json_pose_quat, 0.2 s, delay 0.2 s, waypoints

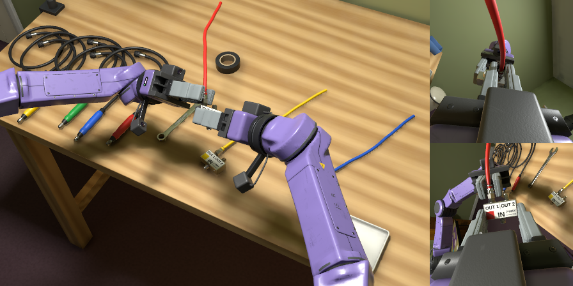R 575 47 1053, 4 91 -41, 61 -35 -71, 54. L 600 91 1072, 4 -92 39, -59 29 76, 17. Camera 91 -437 1865, 43 44 -79, 63 -77 -8
{"right": {"position": [0.575, 0.047, 1.053], "rotation": [0.507, -0.799, -0.261, -0.191], "gripper": 0.054}, "left": {"position": [0.600, 0.091, 1.072], "rotation": [0.788, 0.532, -0.153, 0.268], "gripper": 0.017}}

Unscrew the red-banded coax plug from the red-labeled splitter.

{"right": {"position": [0.575, 0.046, 1.053], "rotation": [0.505, -0.799, -0.263, -0.192], "gripper": 0.044}, "left": {"position": [0.599, 0.091, 1.072], "rotation": [0.786, 0.535, -0.152, 0.269], "gripper": 0.008}}
